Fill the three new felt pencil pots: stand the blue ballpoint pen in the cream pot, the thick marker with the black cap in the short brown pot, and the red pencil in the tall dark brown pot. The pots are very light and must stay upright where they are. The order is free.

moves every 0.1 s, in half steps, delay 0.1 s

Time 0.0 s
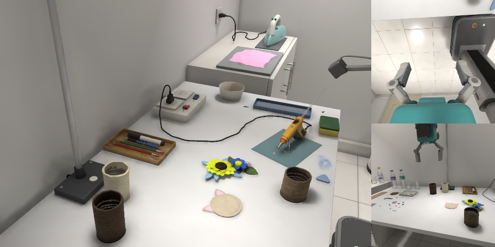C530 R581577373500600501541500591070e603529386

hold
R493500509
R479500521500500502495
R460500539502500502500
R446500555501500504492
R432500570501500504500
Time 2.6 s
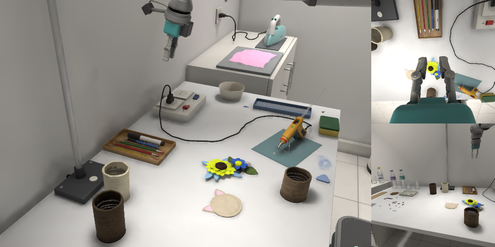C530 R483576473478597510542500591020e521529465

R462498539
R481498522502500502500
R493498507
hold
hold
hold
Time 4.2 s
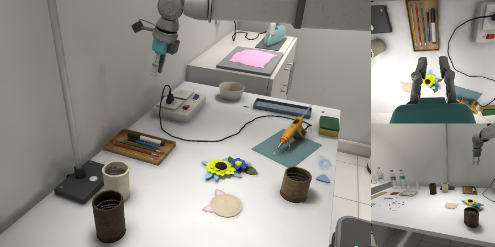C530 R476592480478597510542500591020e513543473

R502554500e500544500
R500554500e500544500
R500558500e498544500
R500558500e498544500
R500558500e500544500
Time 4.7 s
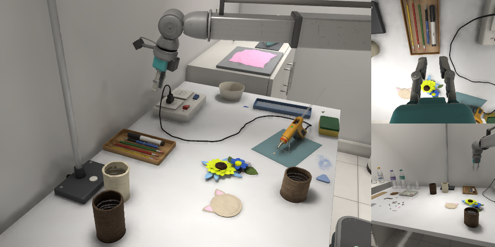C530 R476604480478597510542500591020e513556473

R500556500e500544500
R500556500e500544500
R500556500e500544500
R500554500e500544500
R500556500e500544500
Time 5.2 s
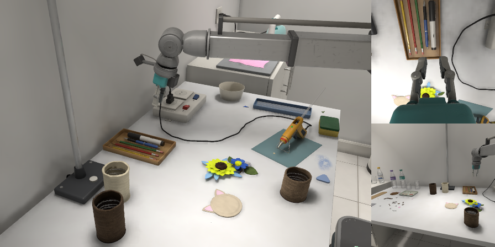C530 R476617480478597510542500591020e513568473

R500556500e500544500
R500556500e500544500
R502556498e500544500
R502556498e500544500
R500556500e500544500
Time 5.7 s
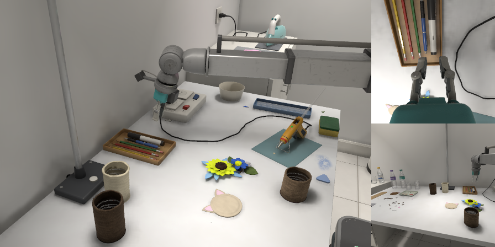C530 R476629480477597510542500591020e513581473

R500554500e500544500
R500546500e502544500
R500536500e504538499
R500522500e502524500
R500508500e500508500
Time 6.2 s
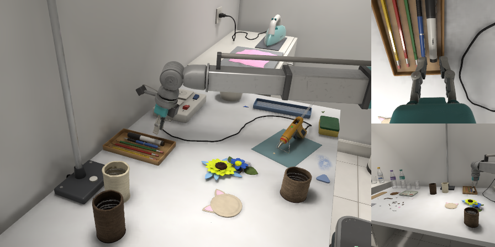C530 R476640480477597511542500591020e513593473

hold
hold
R500502500
R500512500e500514500
R500528500e500530500
R500542500e500540500
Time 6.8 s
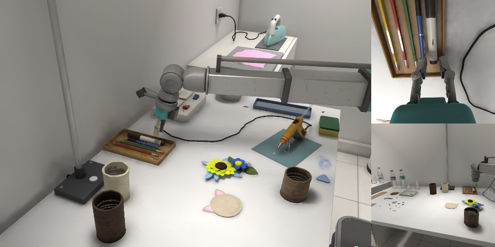C530 R476643480477597511542500591020e513595473

R500544500e500544500
R500534500e500534500
R500516500e500516500
R500500500
R500502500
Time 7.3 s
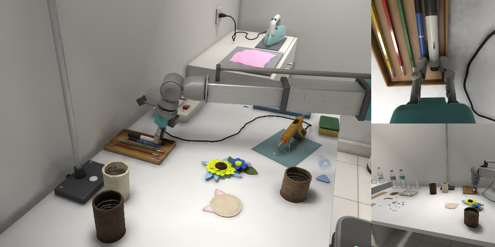C530 R476649480477597511542500591020e513602472

hold
hold
hold
R508498497
R517498494
R515498494
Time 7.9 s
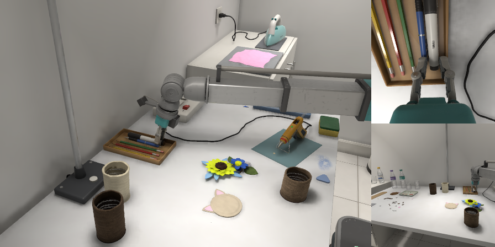C530 R477649480477597511542500591020e514602472

R504500497
hold
hold
hold
R500504500
R500510500
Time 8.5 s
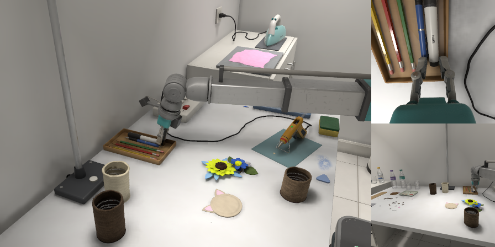C530 R478649479477597511542500591020e515602472

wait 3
R500500500
hold
hold
R500500500500500500480
hold
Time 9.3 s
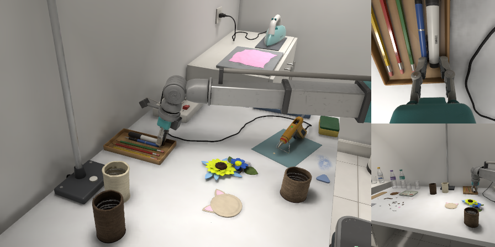C530 R478650479477597511542500591020e515603472

hold
hold
hold
hold
hold
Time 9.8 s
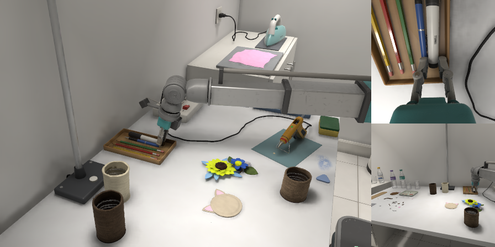C530 R478650479477597511542500591016e515603472

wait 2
R500496500
R500484500e500484500
R500468500e500468500
R502458500e500460500
R502464500e502464500
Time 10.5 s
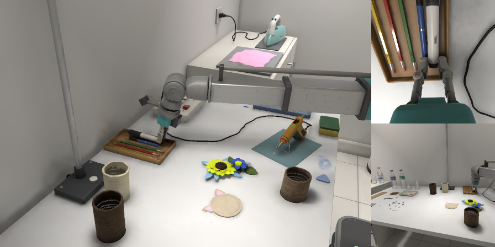C530 R478647479477597511542500591016e515600472

R500478500e500480500
hold
hold
R505498495497500508500
R512494487492500517500
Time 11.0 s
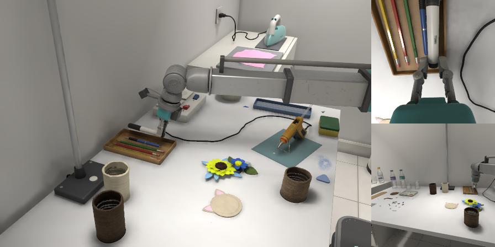C530 R478642479477597511542500591016e515595472

R523488477483502524500
R534486468474504527500
R550482458461504523500
R561480450450502515500
R568478446445502503500
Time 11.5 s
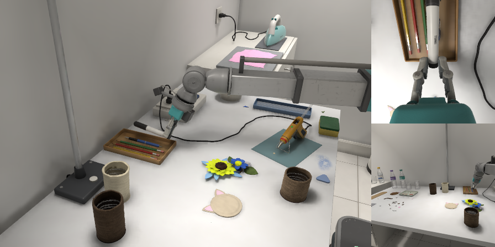C530 R486639472458591493541526587016e532595473

R568476444442500494500
R570472447443498488500
R574468447444498484500
R578462448444500480500
R579458450447500477500
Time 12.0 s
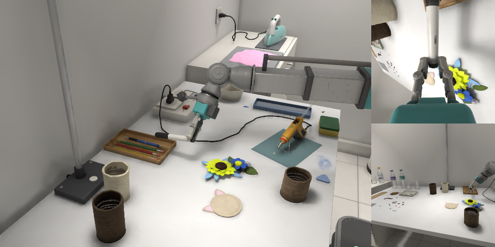C530 R505633458462577449545564563016e549595478

R581458452449500471500
R581458454452500465500
R582458457457500460500
R582458458459498456500
R580458458464498455500
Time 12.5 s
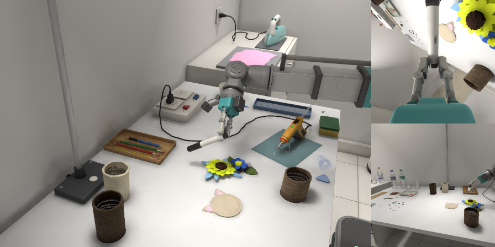C530 R526622445479555419565569531016e562595479

R580458460466498453500
R580456462468498451500
R579454464468500449500
R581454464472500450500
R583458465476498450500
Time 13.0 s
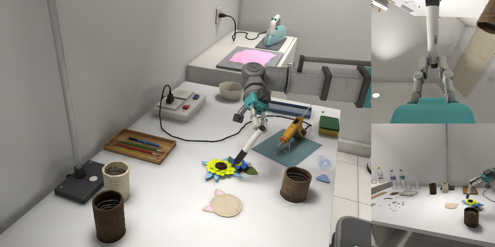C530 R548611434499532405590541513016e574595476

R579468468482498453500
R570478475489500460500
R553488481496500469500
R536496487499498480500
R517500492501498490500
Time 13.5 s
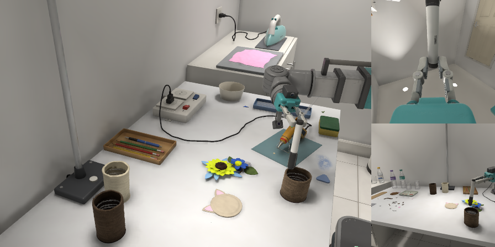C530 R568604427508517402599505509016e589595470

R506500497501500496500
hold
hold
R501516490510500501500
R503532478520500503500
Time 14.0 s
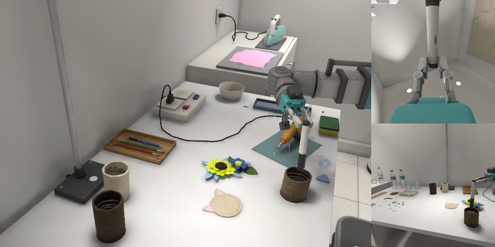C530 R570604425509518402600500510016e590595469

R504542470526500503500
R504548468530500502500
R504550466532500502500
R504548468532500504500
R503542474528500504500
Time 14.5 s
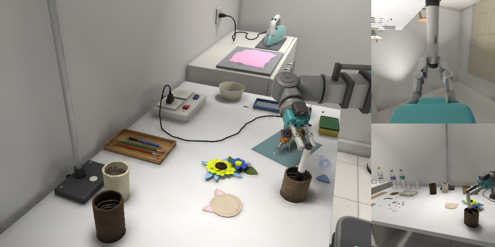C530 R571616417509542410600500510016e592595460

R503534480524500503500
R502524488518500500500
R503516492512500500500
R502508498
R500502500502500500518
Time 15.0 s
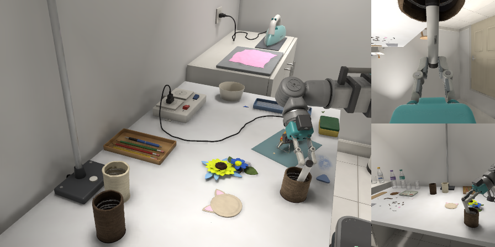C530 R572623413508557418599500510016e593595453

hold
hold
hold
hold
hold
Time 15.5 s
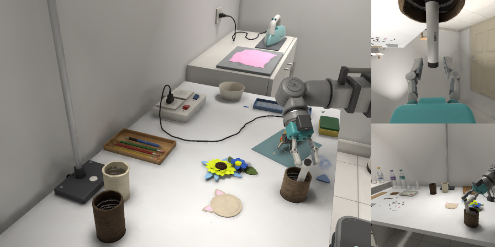C530 R572623413508558419599500510034e593595452

hold
hold
hold
hold
hold
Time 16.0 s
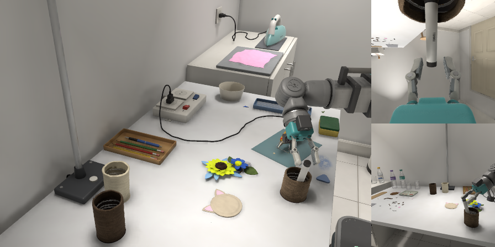C530 R572623413508557419599500510034e593595452

hold
R496496518498500502500
R489494539496500503500
R468502556500496512500
R445516565509492521500
R423532564522488531500
R407542558533486539484
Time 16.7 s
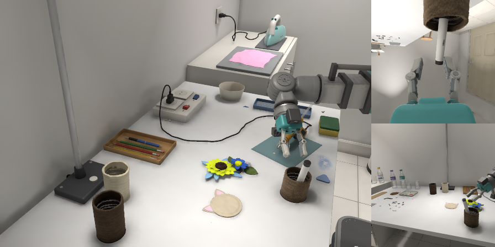C530 R565624424506559420599508513034e588595461

R400544553537484543500
R396540553536484545500
R394536554536484545500
R389528558538486545500
R387518560538486545500
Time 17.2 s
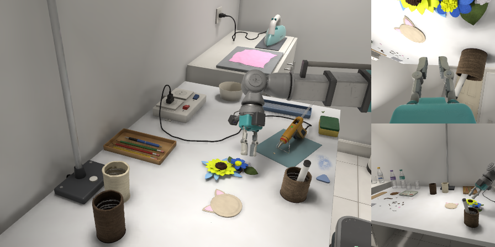C530 R538634439489580441586537534018e569595465

R387512560538486545500
R389508560541486542500
R389506560543484538500
R389504560548482531500
R393504560551482523500
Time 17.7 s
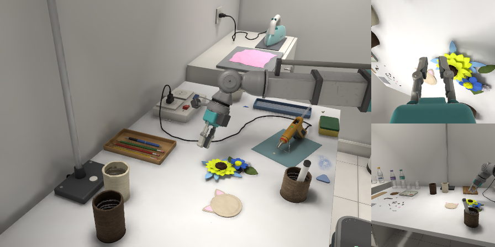C530 R508638456462587468562549562018e552595468

R397508561555482511500
R403508562555482499500
R414510555548486490500
R431508545538488485500
R451506532528490484500
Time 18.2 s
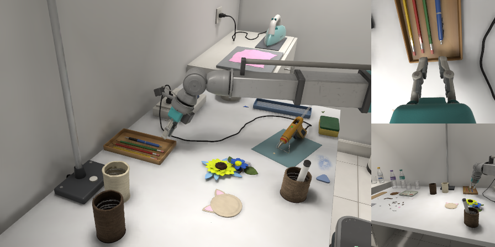C530 R482640472459591503546517587018e527595468

R469504522518494486500
R485500510
R496500503502500498500
hold
hold
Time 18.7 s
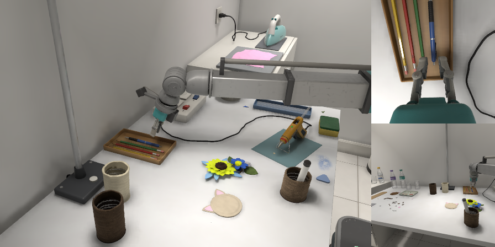C530 R474641477468593515542500591018e515595468

hold
R500510498e502510500
R500526500e502526500
R500540500e500538500
R500544500e500544500
R500536500e500536500
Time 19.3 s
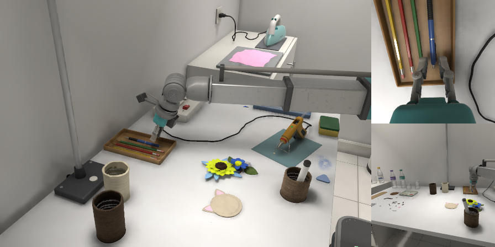C530 R474647477468593515542500591018e515600468

R500518500e500518500
hold
hold
R502502500499500496500
R502506502495500491500
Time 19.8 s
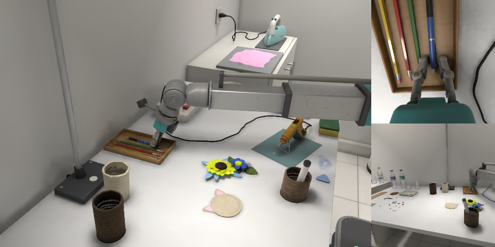C530 R474650477468594515542500591018e515605468

R500508502494500487500
R498506502494500487500
R498504500
hold
R502500500
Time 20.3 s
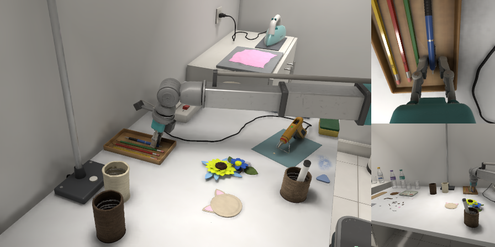C530 R474652478476597511542500591018e511605470

R502500500500500500482
R500500500
hold
hold
hold
hold
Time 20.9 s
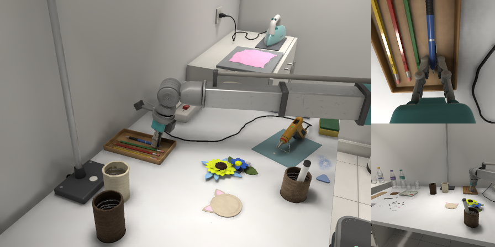C530 R474652478476597511542500591011e511605470

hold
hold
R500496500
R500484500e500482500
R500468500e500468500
